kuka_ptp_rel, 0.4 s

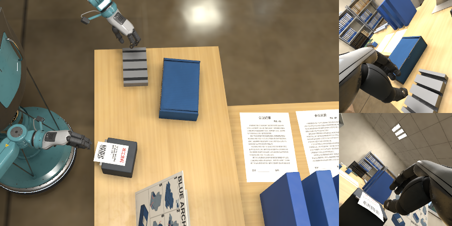R joints 11 47 -63 128 -70 -71 95, 421 -189 133, 82 -4 -57, 57 -3 82, 24, tips 15 27 124, 21 66 125, 4 67 125. L joints 47 55 -44 118 48 -63 29, 511 224 176, 13 -6 -99, -91 38 -14, 30, tips 15 -25 124, 21 -69 125, 4 -70 125. Torso joints 328. Base. Camera 675 -630 1453, 2 41 -91, 99 10 6

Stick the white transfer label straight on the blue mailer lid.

R: PTP_REL {A1 -0.96, A2 -3.85, A3 -3.31, A4 -12.71, A5 -11.12, A6 -0.90, A7 11.41}
L: PTP_REL {A1 -0.08, A2 -0.03, A3 -0.04, A4 -0.06, A5 -0.08, A6 0.08, A7 -0.01}
L: GRIP(29.9)
